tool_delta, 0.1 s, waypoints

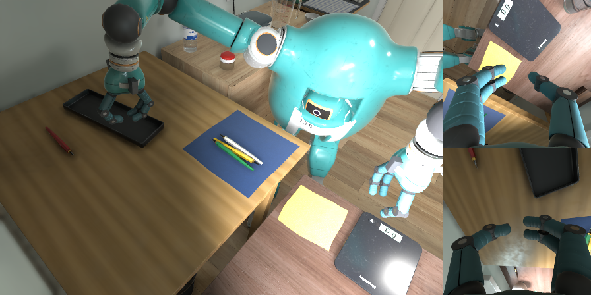R -209 480 526, -13 99 -11, 75 17 64, 18, tips 0 -18 129, 12 17 130, -12 17 130. L 379 504 331, 0 100 1, -11 1 -99, 37, tips 0 28 146, 12 -26 147, -12 -26 147. Base. Camera 622, 4 73 68, 100 -6 0

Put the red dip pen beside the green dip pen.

R526483510498499497499t500500500i500499500m500500500 L499499500500499501499t500499499i500500500m500500500 B500500500
